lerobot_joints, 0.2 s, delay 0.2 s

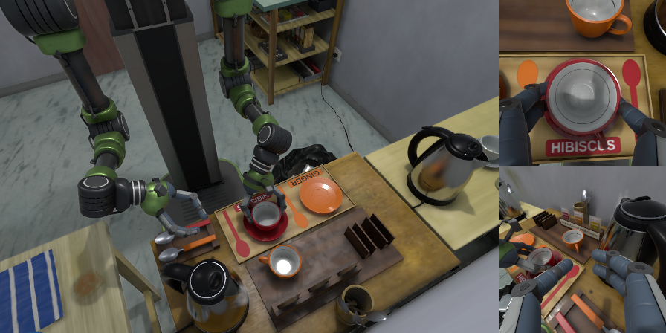R joints 1 -4 118 71 -100 41, 504 -36 199, 60 65 -47, 73 -68 0, 26, tips 0 -22 146, 12 21 146, -12 21 146. L joints 1 -15 120 41 -78 79, 471 159 59, 50 1 -87, 1 -100 -1, 75, tips 0 47 145, 12 -47 147, -12 -44 147. Torso joints 576. Base. Camera 871 -9 865, -58 18 -80, 33 94 -3
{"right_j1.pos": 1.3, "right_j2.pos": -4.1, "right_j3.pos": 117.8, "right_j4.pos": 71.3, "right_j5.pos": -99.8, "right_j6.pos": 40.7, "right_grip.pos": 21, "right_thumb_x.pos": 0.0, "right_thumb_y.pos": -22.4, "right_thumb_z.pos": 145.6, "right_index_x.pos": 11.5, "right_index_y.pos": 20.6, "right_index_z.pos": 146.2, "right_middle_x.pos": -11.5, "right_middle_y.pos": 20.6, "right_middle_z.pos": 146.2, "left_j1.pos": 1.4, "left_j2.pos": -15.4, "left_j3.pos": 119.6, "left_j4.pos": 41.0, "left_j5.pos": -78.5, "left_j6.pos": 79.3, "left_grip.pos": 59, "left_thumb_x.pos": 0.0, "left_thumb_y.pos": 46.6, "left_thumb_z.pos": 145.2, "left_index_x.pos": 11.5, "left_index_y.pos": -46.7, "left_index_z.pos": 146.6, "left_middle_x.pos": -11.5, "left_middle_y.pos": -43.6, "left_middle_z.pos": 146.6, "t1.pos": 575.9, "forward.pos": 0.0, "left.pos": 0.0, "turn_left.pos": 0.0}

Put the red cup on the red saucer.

{"right_j1.pos": 1.3, "right_j2.pos": -4.1, "right_j3.pos": 117.8, "right_j4.pos": 71.3, "right_j5.pos": -99.8, "right_j6.pos": 40.7, "right_grip.pos": 21, "right_thumb_x.pos": 0.0, "right_thumb_y.pos": -22.3, "right_thumb_z.pos": 145.4, "right_index_x.pos": 11.5, "right_index_y.pos": 21.0, "right_index_z.pos": 146.3, "right_middle_x.pos": -11.5, "right_middle_y.pos": 21.0, "right_middle_z.pos": 146.3, "left_j1.pos": 1.4, "left_j2.pos": -15.4, "left_j3.pos": 119.5, "left_j4.pos": 41.1, "left_j5.pos": -78.4, "left_j6.pos": 79.3, "left_grip.pos": 71, "left_thumb_x.pos": 0.0, "left_thumb_y.pos": 56.6, "left_thumb_z.pos": 145.2, "left_index_x.pos": 11.5, "left_index_y.pos": -56.3, "left_index_z.pos": 146.6, "left_middle_x.pos": -11.5, "left_middle_y.pos": -54.1, "left_middle_z.pos": 146.7, "t1.pos": 576.0, "forward.pos": 0.2, "left.pos": 0.0, "turn_left.pos": 0.0}
